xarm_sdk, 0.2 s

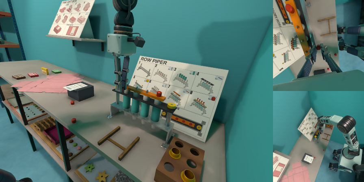R 442 -167 995, 0 0 -100, -100 -4 0, 18. Base. Camera 89 -453 1165, 79 48 -39, 54 -83 8
arm.set_servo_cartesian([441.7, -167.1, 994.7, -179.9, 0.1, -87.5])
arm.set_gripper_position(108)
base.move(0.0, 0.0, 0.0)

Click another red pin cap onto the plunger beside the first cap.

arm.set_servo_cartesian([463.8, -204.0, 1022.7, -179.9, 0.1, -89.0])
arm.set_gripper_position(0)
base.move(0.0, 0.1, 0.0)
